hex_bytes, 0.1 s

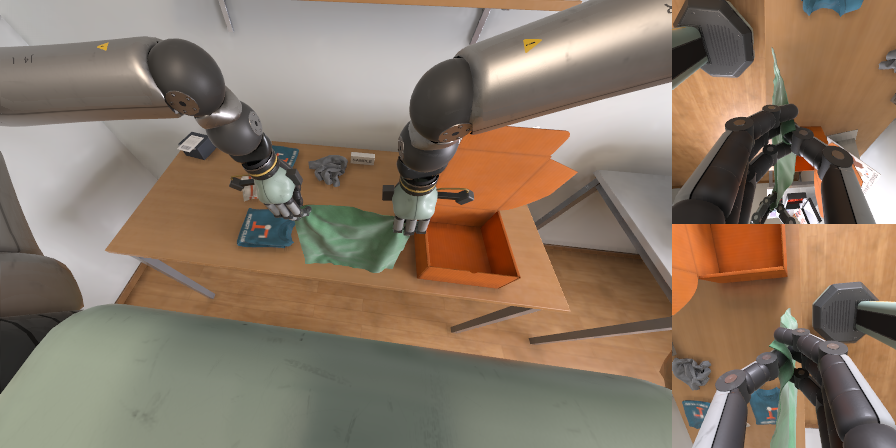R 162 429 277, 16 98 8, -13 10 -99, 0, tips 0 -4 144, 23 -1 145, 0 10 150, -23 -1 145. L -89 427 313, 26 96 7, 12 -11 99, 0, tips 0 7 146, 23 5 144, 0 -8 149, -23 5 144. Base. Head 7 57. Camera 1630, 0 84 54, 100 0 0

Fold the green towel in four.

800800800800800800FFF800800800800800800800800800800800800800800800800800800FF0800800800800800800800800800800800800800800800800800
